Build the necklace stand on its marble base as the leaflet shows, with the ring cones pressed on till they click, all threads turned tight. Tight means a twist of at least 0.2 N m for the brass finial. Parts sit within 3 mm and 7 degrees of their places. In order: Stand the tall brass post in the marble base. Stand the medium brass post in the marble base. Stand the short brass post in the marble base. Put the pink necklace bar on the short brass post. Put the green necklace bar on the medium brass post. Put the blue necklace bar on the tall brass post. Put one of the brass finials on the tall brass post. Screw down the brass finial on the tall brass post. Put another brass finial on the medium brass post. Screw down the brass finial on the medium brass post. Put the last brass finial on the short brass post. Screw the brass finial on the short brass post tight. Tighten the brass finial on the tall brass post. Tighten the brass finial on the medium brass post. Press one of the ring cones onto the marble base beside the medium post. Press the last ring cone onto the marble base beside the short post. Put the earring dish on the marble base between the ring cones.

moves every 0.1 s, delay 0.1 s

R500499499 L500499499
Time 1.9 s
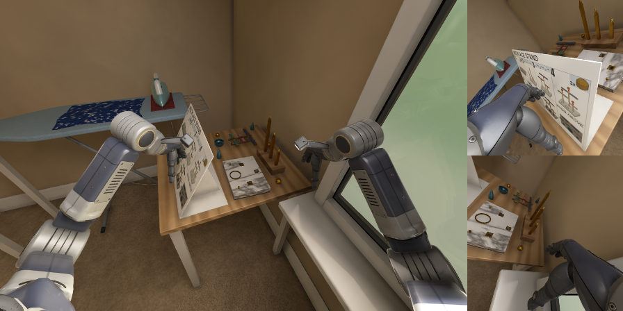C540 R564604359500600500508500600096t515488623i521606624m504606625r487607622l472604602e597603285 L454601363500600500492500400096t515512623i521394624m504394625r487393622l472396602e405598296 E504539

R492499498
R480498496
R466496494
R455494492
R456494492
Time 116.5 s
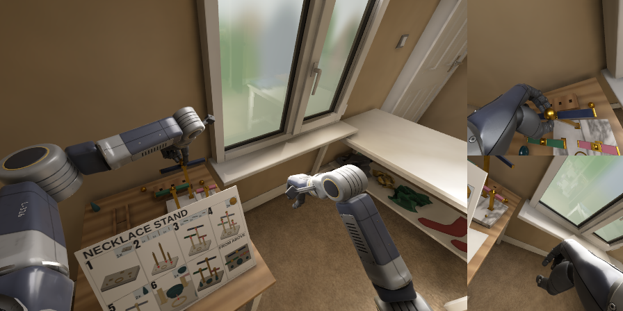C540 R551625345500600500477500597011t515529624i515565625m506543574r490540566l478539560e589621268 L452610380500600500576501434021t515471624i523434625m507436625r490460566l479461560e411559312 E504539

Lm500505500
Lt500498500i501500500m499500500
Lt501491498i500503500m500501499r500500499l500500499
Lt501490498i500504499m500502498r500500497l500500497
Li499504499
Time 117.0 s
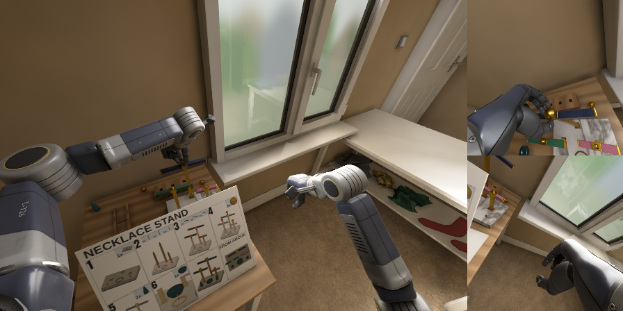C540 R551625345500600500477500597011t515529624i515565625m506543574r490540566l478539560e589621268 L452610380500600500575500434019t515471624i524434625m506440625r490460566l479461560e411559312 E504539

Lt500492498i499506499m500504499r500500497l501500497
L499499499500517500500t500490498i499507499r500500497
L498499499500541500500t501490497i499507498l501499498e466501477
L497499498500553499500t501489497i499507498m499504498r500500497l500500498
L498499498500554499500t501487496i499508498l500500498e465507470
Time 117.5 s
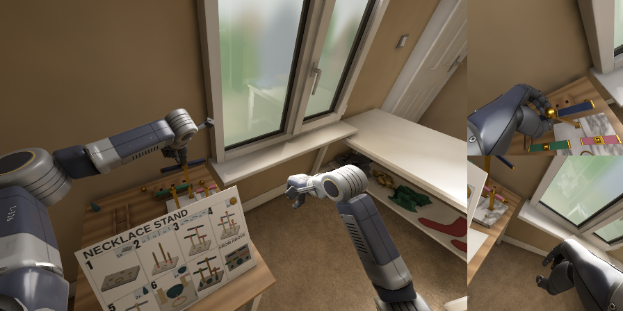C540 R551625345500600500477500597011t515529624i515565625m506543574r490540566l478539560e589621267 L452610380499600500554500416015t515469624i524434625m507442625r491460561l479460555e404560307 E504539

L500499500501551500500t501485495i499509497m500505497r499500497l500500498e474504476
L501499501501546500500i499510497m500504498l500499498
L501498500500543499500i498511497m500504499r500499498
L501498500500542499500t501487496m500502500l500499499
L501498499501542500500t501491498i499509498m500500501r500499499l500499499e504516503
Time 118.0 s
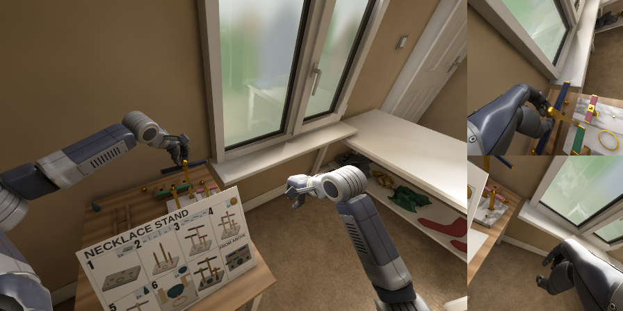C540 R551625345500600500477500597011t515529624i515565625m506543574r490540566l478539560e589622268 L452611380500600499467499406013t515467623i524434625m506445623r490460557l479460552e392565296 E504539

L501499499501542500500t502489497i499510497m500501500r499499499
L501499499501544500500t501490498m500501500r499499499l500499499
L502499499500547500500t501491498i499509498m500500499r500498499
L502499499500548500500t501489497i499510498e535494531
L502499499501545500500t502488496i498510497m500501500
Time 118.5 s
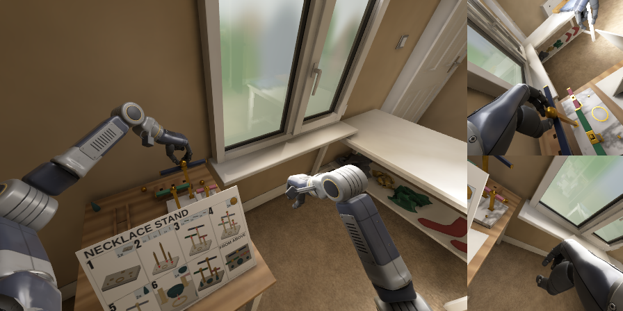C540 R551625345500600500477500597011t515529624i515565625m506543574r490540566l478539560e590621268 L452610381500600500409500459013t515468624i524434625m506445624r490458556l478458551e400572302 E504539

L501499499501542500500t502488496i498510497
L501499498500530500500t501495499i499505499m500501500e539483523
Lt500501500i501500500m500499499
L499498498501503501500t500502500i501498500m500498499
Lt500503500i500497500m500496500
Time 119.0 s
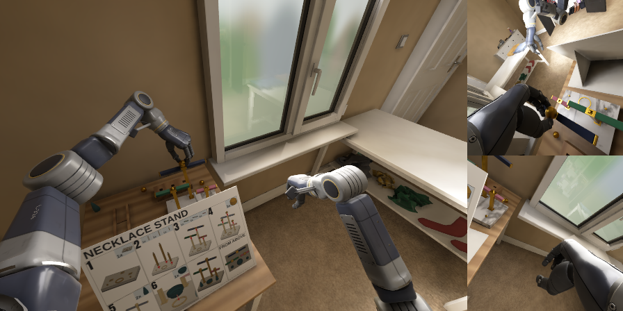C540 R551625345500600500477500597011t515529624i515565625m506543574r490540566l478539560e589621267 L453610381501600500402501519014t515468624i524433626m506445624r490457556l478458551e416566314 E504539

L498500498500489501500t500504500i500496500m500495501
L499500498499473500500t500505500i499496500m500490501r500501502l500501501
L499499497500464500500t500504500i499500499m500491501r500502506l501502505
L499499496501459500500i499502499r500501505l500502504
L499499497500455500500i500502500m500497501r500501503l501502504e466503470
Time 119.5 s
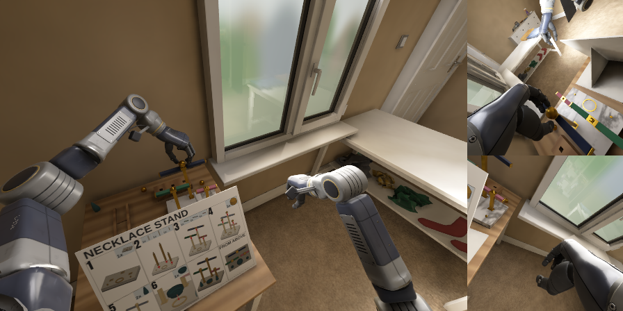C540 R551625345500600500477500597011t515529624i515565625m506543574r490540566l478539560e589621267 L452610380500600500400500494026t515473624i524428626m506436624r490458557l478459551e405569307 E504539

L501499498500453499500r500500502l501502503
L502499499500456499500i500501500r500500502l501501503e481485482
L502499499500459499500r500500502
L501499499500459500500r500500502
Re500500500 L501499498500459500500r500500502l500500501e502491503
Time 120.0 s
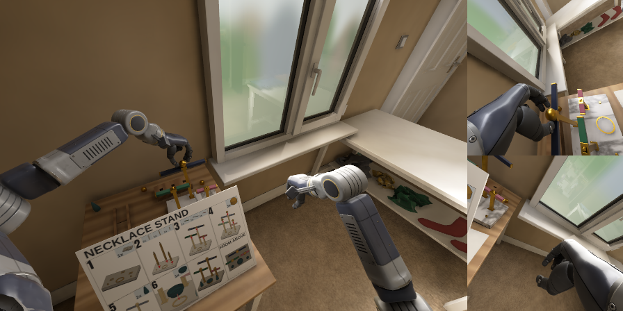C540 R551625345500600500477500597011t515529624i515565625m506543574r490540566l478539560e590621268 L452610380500600500442500419028t515475624i524431625m506432625r490459563l479462558e392564296 E504539

L501499499500460500500e508501510
L501499500500458500500r500501502l500499501
L500499500500453500500
L500499499500449500500e531487528
L501499499500446500500
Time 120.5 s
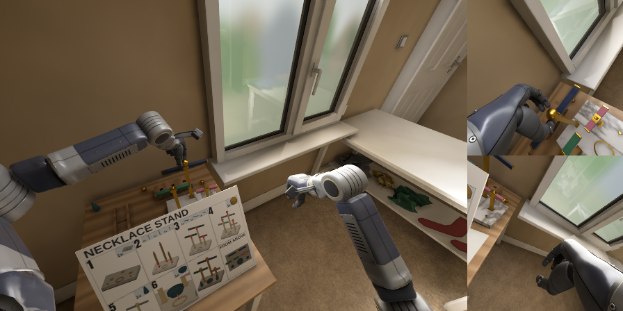C540 R551625345500600500477500597011t515529624i515565625m506543574r490540566l478539560e590621268 L452610380500600500517500402028t514475624i524431625m506432625r490460566l479461559e397560301 E504539

L501499499500448501500t501496500i500504500m500505500
L501499499500468501500
Lt501501500i500504500m500505500
L499500498499498500500i500504500m500505500
L499500498i500504500m500505500
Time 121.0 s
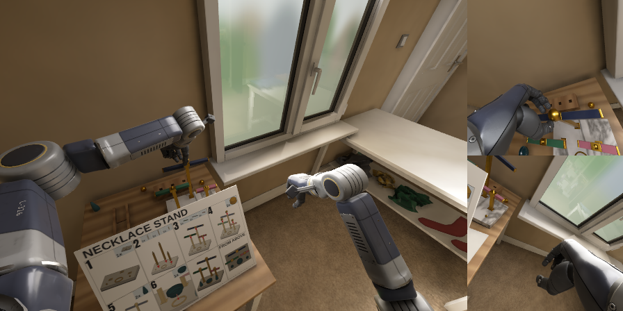C540 R551624345500600500477500597011t515529624i515565625m506543574r490540566l478539560e589621268 L452609380500600501575501434022t514473624i524435625m506437625r490460566l479461559e411558311 E504539

Li500504500m500505500
Li500505500m500505500
Li500505500m500505500
Li500501500m500505500
Li500499500m500505500
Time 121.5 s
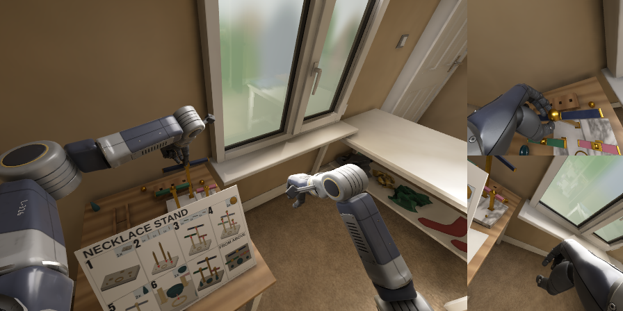C540 R551624345500600500477500597011t515529624i515565625m506543574r490540566l478539560e590621268 L452609380500600500576500435017t515475624i524441626m506445625r490460566l479461559e412558312 E504539

Lt500493499i499503499m500501499r500500499
L499500499500515500500t501488498i499507498m500502498r500500497l500500497e487497492
L498500500500539499500t501491499i499506499
L497500499500551499500i499506498m500502499r500500497l501500497e461504471
L499499499501553499500t501494499r500500497l501499498e466504471
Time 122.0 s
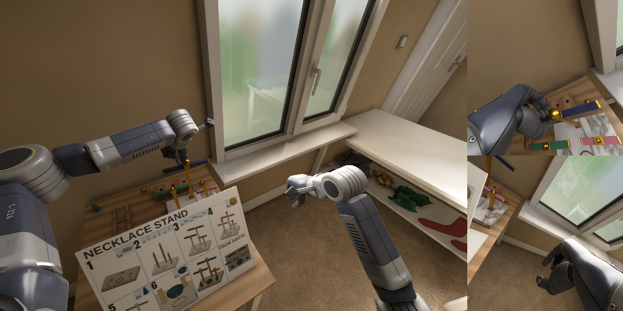C540 R551625345500600500477500597011t515529624i515565625m506543574r490540566l478539560e589622267 L451611380500600499555500417008t515469623i523443625m506449624r491460564l479461557e405559307 E504539

L501498500501550500500t501493498i499505498m500503499l501499498e474504475
L502498500501546500500t501493498i500505499r500500497l500500498
L502499500500543499500t500494498i499505499m500503499l500500498
L502498499500542499500t500494498i499506498m500503499r499500497l500500498e496518495
L502499498500541499500t500492497i499508497m499505498r499499498l500499498
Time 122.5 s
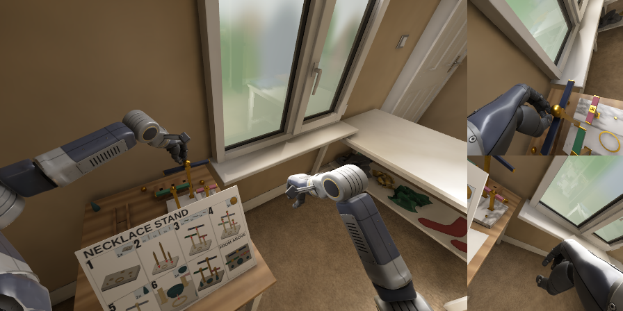C540 R551624345500600500477500597011t515529624i515565625m506543574r490540566l478539560e590621268 L452610381499600500469499405000t516460622i523447624m506452623r491460560l479460554e393563296 E504539

L503499497500542500500t500493498i499508498m499505498r500499498
L504500497500544500500i499507498l500499499
L504500496500531499500t501492498r500499499l500499499
L504500496t500500501i500502500m500500501r500499498l500499498
Lt500504502i501500501m501498502r499499499l500500499
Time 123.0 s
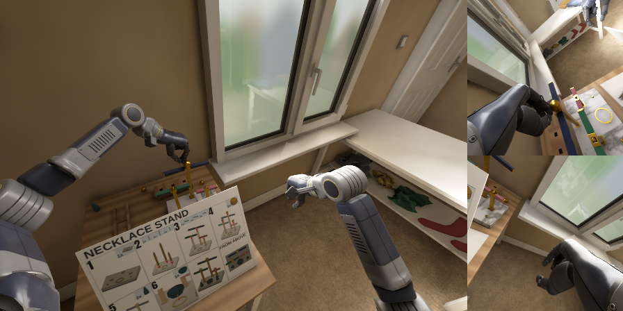C540 R551625345500600500477500597011t515529624i515565625m506543574r490540566l478539560e590621267 L452610381500600501415501448000t516460622i523452624m505454623r490459557l478458551e397571299 E504539

Lt500502501r499499501l500501501
L501499498500500500500r500499503l501501503
Lt500499500m500499500r500500503l501501503
hold
Lr500501501l500500501
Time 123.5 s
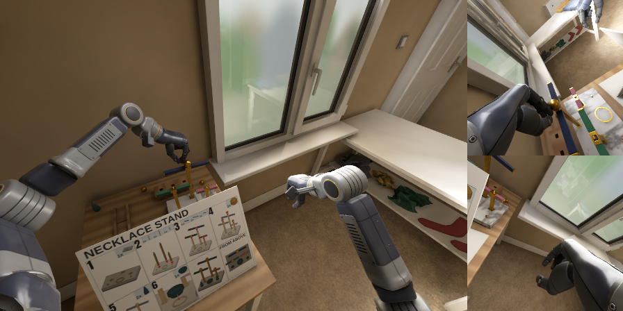C540 R551625345500600500477500597011t515529624i515565625m506543574r490540566l478539560e590621268 L452610382501600502414502449000t516463624i523452625m506452625r490458559l479459553e397572300 E504539

Lr500500501l500500501
Lt500495498i499501499m500502499r500500501
Lt501489496i499504498m499505497r500499500
Lt501491497m499504498r500499497l500499498
Lt500501500i500499500m500499500
L502499497i500499501
L502495497r500500501l501501501
L502491498r500501502
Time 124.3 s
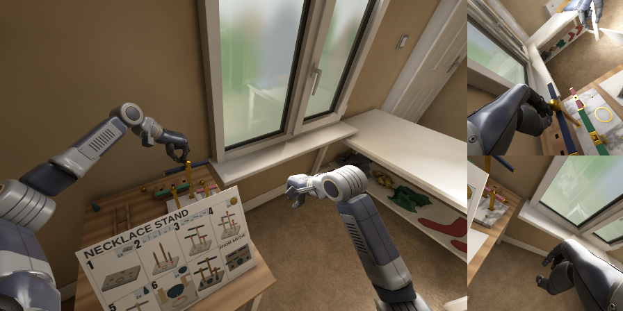C540 R551625345500600500477500597011t515529624i515565625m506543574r490540566l478539560e590621268 L452610382501600502414502449000t515463623i523453624m506452624r490458558l478459552e397572300 E504539

L503485498t501496499i500501499m500501500r500501502l501501502
L503479497t501494498m500502499
L503477497t500501500i500496500m500494501r500500502l500500502
L503479498t500514501i501485501m500483501r500501504l500501504
L503484499t500521502i501475501m501479501r500501505l500501504
